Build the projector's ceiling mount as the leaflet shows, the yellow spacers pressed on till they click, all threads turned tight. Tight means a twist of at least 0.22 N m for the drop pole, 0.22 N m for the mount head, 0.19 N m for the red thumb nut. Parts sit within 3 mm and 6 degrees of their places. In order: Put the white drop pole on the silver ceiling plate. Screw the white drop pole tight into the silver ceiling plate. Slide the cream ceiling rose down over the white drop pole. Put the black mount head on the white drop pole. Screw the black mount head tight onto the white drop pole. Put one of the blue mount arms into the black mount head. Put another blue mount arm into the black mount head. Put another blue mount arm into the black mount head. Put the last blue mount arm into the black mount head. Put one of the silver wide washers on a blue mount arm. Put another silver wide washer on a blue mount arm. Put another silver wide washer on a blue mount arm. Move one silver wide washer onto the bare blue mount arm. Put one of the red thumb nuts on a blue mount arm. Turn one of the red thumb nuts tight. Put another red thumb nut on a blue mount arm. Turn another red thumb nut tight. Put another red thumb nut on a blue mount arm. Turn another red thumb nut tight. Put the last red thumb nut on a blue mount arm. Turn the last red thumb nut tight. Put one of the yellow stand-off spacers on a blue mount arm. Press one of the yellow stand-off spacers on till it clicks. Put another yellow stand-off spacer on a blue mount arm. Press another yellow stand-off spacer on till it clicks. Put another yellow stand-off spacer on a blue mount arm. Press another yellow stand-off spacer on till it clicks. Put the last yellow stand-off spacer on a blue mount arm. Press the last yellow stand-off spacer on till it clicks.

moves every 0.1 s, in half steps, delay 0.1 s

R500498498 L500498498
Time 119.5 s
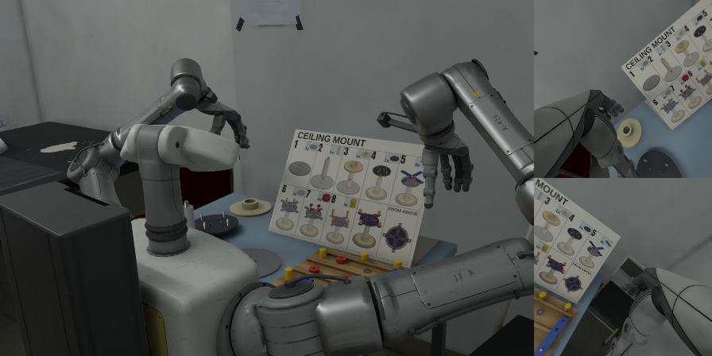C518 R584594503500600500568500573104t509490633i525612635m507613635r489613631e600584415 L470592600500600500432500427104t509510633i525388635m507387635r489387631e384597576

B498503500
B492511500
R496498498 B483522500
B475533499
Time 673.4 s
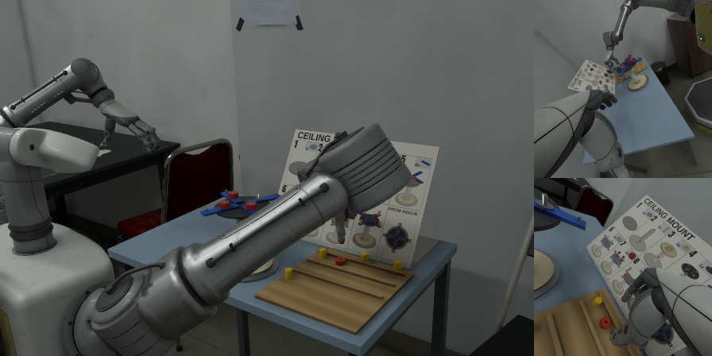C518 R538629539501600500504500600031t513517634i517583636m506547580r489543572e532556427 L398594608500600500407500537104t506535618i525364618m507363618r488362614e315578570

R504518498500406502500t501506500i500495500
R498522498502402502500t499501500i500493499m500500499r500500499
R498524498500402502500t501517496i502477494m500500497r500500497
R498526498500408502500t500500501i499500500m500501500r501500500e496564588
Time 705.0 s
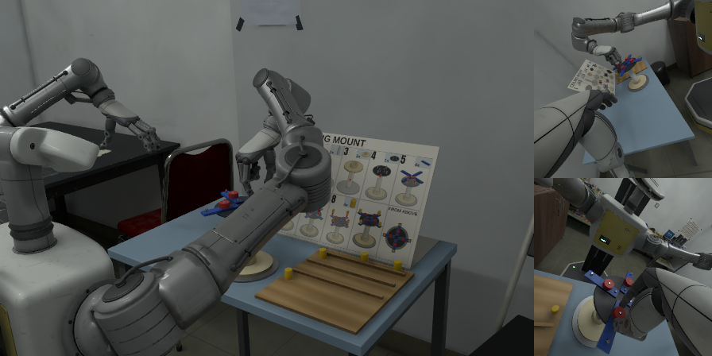C518 R491606549500600500412500453010t516532634i517568635m507548574r489544565e514576481 L398594608500600500407500537104t506535618i525364618m507363618r488362614e315577570

Rt500506498m500500497r500501498
hold
R500498496500514500500
R500498496500542500500e527494470
R500498496502572500500
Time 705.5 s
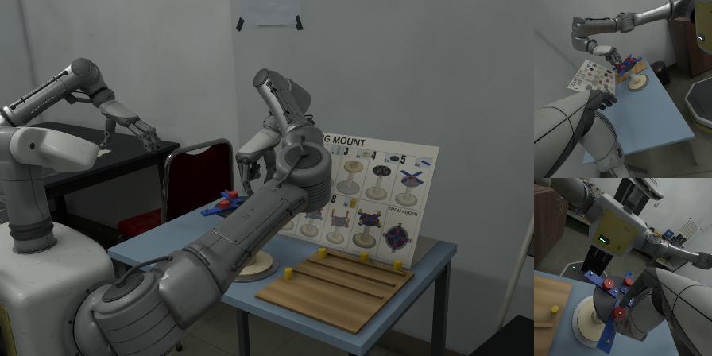C518 R491606549500600500410500455010t516532634i517568635m507548570r489545562e515576481 L398594608500600500407500537104t506535618i525364618m507363618r488362614e315577570

R502498496502596500500t501508499i501492498m500501499r500501499e562484417
R502498496502608502500t501510498i501490497m500501498
R502498496502614502500t501511498i501488497e551462394
R500498496504616500500t501512497i502486496r500501499
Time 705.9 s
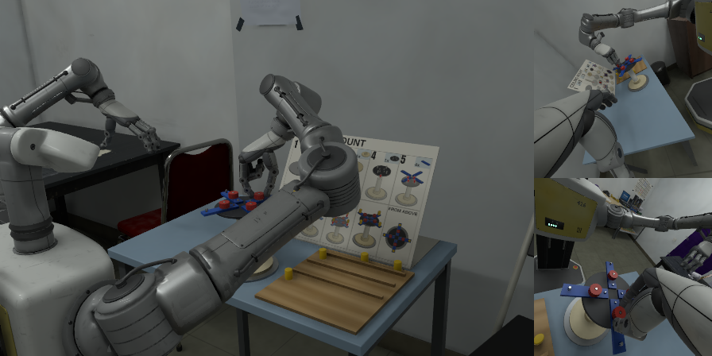C518 R491606549501600499403501525010t516533634i517568635m507549569r489546561e529570459 L398594608500600500407500537104t506535618i525364618m507363618r488362614e315578570

R500498496504616500500t501513496i502485495e513428401
R500498496504614502500t501514496i502484495
R500498496504612502500t501514496
R500498496504610500500t501514496e439392459
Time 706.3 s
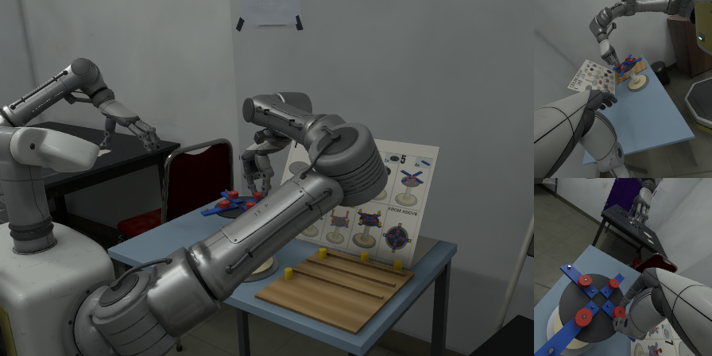C518 R491606549501600499444501583009t516533634i516568635m507549568r489547560e529558445 L398594608500600500407500537104t506535618i525364618m507363618r488362614e314578570

R500498496502608498500t501514496e419390483
R498498496502608498500t501514496
R500498496502612498500t501514496e413428528
R500498496502614498500t501514496
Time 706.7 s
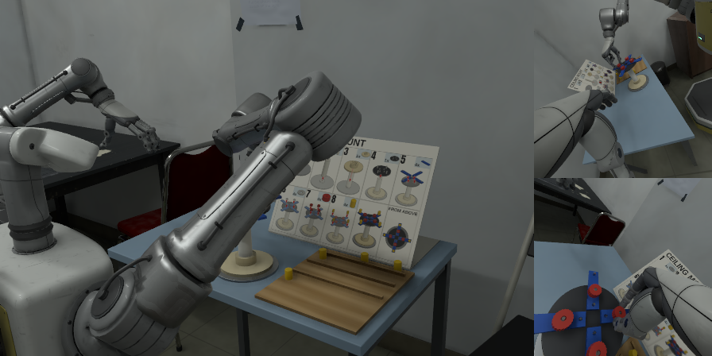C518 R491606549500600499518501598009t516533634i516568635m507549568r489547560e515538440 L398594608500600500407500537104t506535618i525364618m507363618r488362614e315578570

R500496496500616498500t501513496e394448565
R500496496500616498500t501514496m500500499
R500496496500616496500t501514496e388478587
R500496496500616496500t501514496
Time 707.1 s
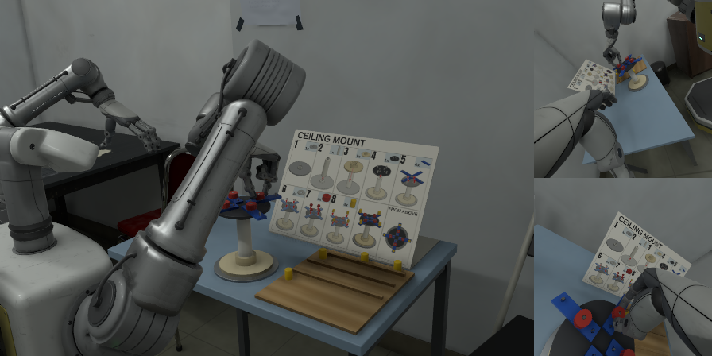C518 R491606549498600500584501554009t516533634i516568635m507549568r489547560e496527451 L398594608500600500407500537104t506535618i525364618m507363618r488362614e315578570

R500496496498616498500t500514496e401514594
R500496496498614498500t500515495
R498496496498616498500t500515495
R498496496498610498500t500515495
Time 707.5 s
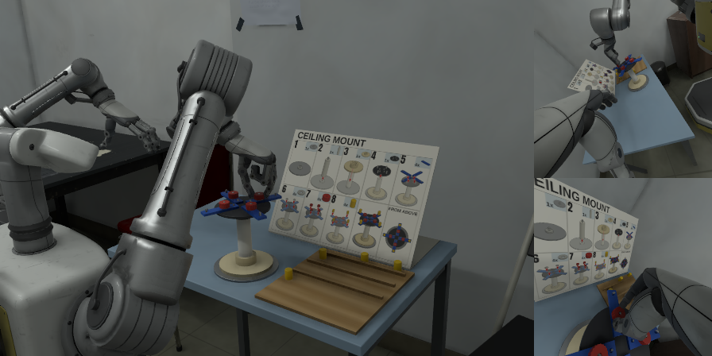C518 R491606549499600501597501476010t516532634i517567635m507549567r489547560e477528469 L398594608500600500407500537104t506535618i525364618m507363618r488362614e315578570

R498496496498596500500t500516495
R500496496498574500500t500510497i501491497e477548558
R500494496498542500500t500502500i500498500
Rt500499500i500501500
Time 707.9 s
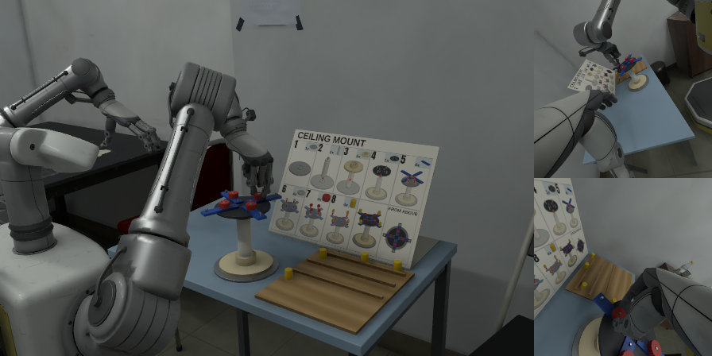C518 R491606549499600501561501421010t516532634i517567635m507549567r489547560e470538482 L398594608500600500407500537104t506535618i525364618m507363618r488362614e315578570

R500494496
R500492496500490498500
R500492498500464500500t500500499i500501500
R500494498500436500500t500497500i500504500
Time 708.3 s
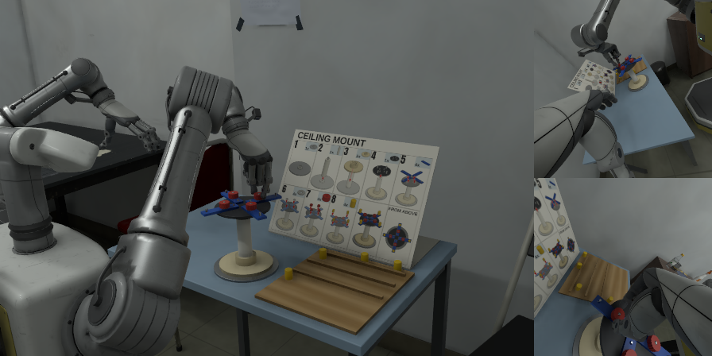C518 R491605549500600500560500420012t515530634i517568635m507549567r489547560e470537482 L398594608500600500407500537104t506535618i525364618m507363618r488362614e315578570

R500496496500410500500i500505500m500500502r500499502
R500496496502394500500m500499505r500498505e536450429
R500498496502388500500i500502500m500499506r500499506
R498498496502386500500m500500506r500499506
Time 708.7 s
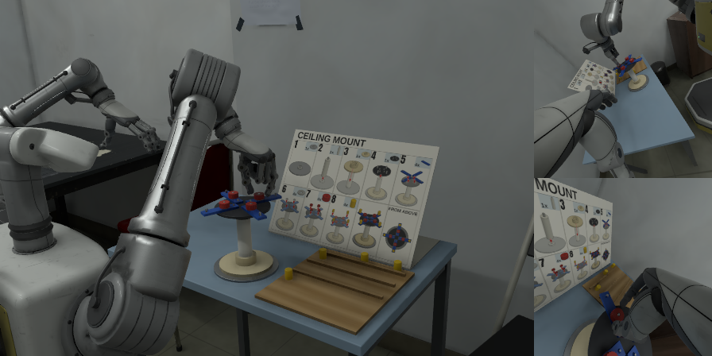C518 R491605549500600499593500463017t515527634i517573635m507548570r489546563e475530472 L398594608500600499407500537104t506535618i525364618m507363618r488362614e315578570

R500500496502386500500m500501505r500499505e586486417
R500498498502384502500m500501504r500498504
R500500496500386502500e605520421
R500500496502386502500m500500502
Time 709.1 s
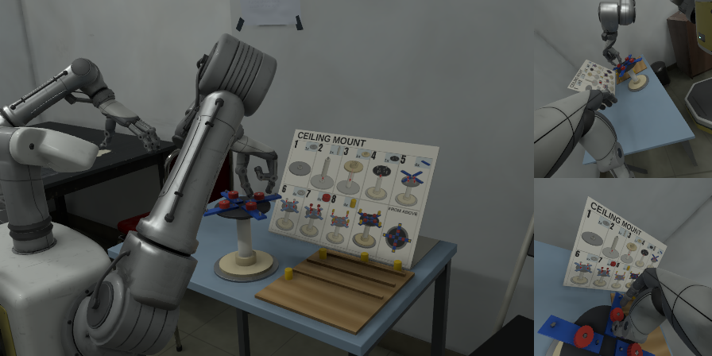C518 R491604549500600499586500552018t515527634i517574635m507548577r489543570e496527450 L398594608500600500407500537104t506535618i525364618m507363618r488362614e315578570

R500500496502386502500e604548437
R500498498502388502500
R500498498502390502500m499499501
R502498500502390502500e599604493
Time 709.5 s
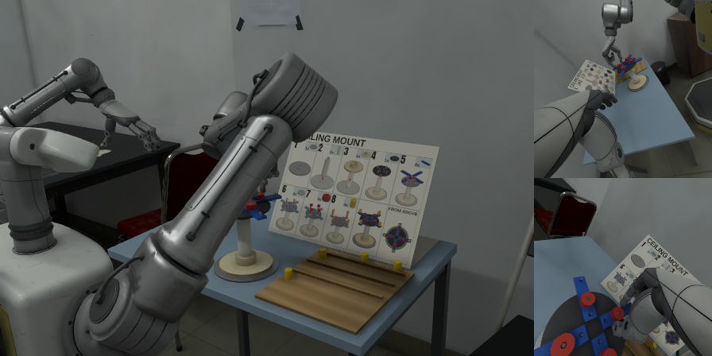C518 R491605549501600499531501595018t515527634i517574635m507548578r489543571e511534441 L398594608500600500407500537104t506535618i525364618m507363618r488362614e315578570

R502498498500392502500m500499501e597628519
R504500496500392504500m500500501
R502500496500390504500
R500498498500386504500
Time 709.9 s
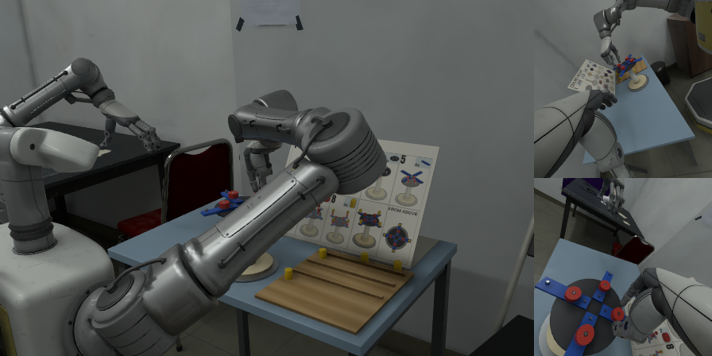C518 R491604549502600500456501590017t515527634i517574635m507547580r489543571e529556443 L398594608500600500407500537104t506535618i525364618m507363618r488362614e315578570

R498498498498386502500e491576600
R498500498498384502500
R498502498496384502500e444540616
R498506496496388502500t500501500i499499500
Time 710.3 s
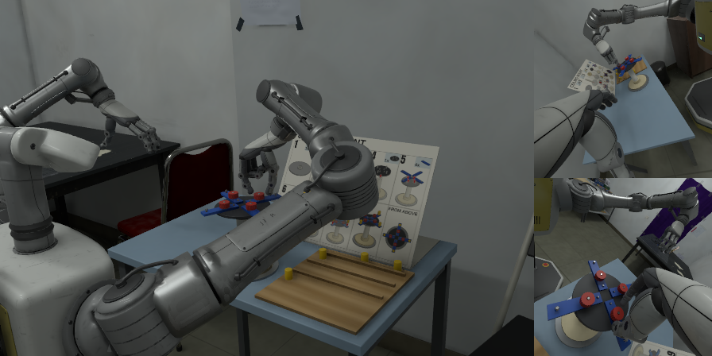C518 R491604549501600501405501530018t515527634i517574635m507547580r489543571e529571460 L398594608500600500407500537104t506535618i525364618m507363618r488362614e315578570

R496504496496400500500t501504500i500495500
R498506496498420500500i500495500
R498504496498454500500t500504500i500495500
R500502496498482500500t501503501i500499500
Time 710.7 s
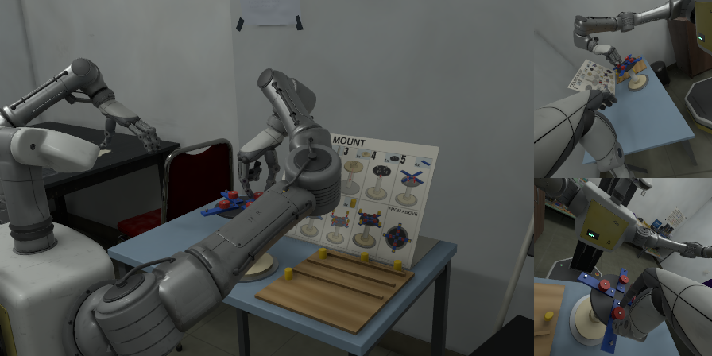C518 R491605549500600501408500462013t515530634i517571636m507547580r489543571e517576479 L398594608500600500407500537104t506535618i525364618m507363618r488362614e315578570

Rt500499500i500498499
R500498496t500505498i501492498m500500499
Rt501511496i502486496m500500496r500500497
Rt501514496i502484495
